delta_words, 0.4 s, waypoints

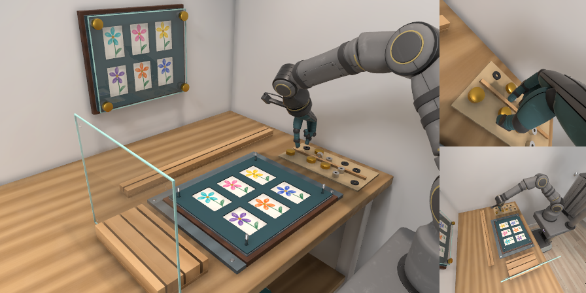R 243 448 916, -2 100 -8, 78 7 62, 16, tips 13 20 104, 13 59 105, 5 37 63. Base. Camera 511, 1 45 89, 100 -2 0

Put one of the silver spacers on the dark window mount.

R right 36 down 4 away 7 tipaway 2 cw 32 tipright 2t500501500i500499500m500500500 B500500500
